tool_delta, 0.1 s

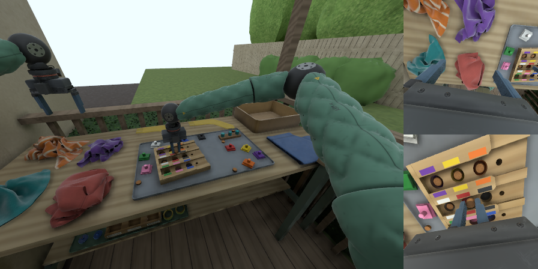R -133 441 553, 0 100 1, 94 0 34, 21. L -551 208 512, 0 100 0, 99 0 16, 110. Camera 1315, 0 53 85, 100 0 0

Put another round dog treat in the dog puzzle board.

R488489507500499495499 L500500500500500500500
